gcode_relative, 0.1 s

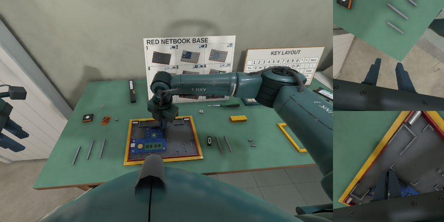R 438 -20 846, 0 1 -100, -62 -78 0, 5. L 324 385 972, 0 1 -100, -95 -32 0, 34. Base. Head -5 48. Camera 108 -7 1298, 67 -6 -74, -9 -100 0

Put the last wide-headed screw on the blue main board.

T1 G91 G1 X0.2 Y0.0 Z-1.2 A0.0 B0.0 C0.0 S5.5
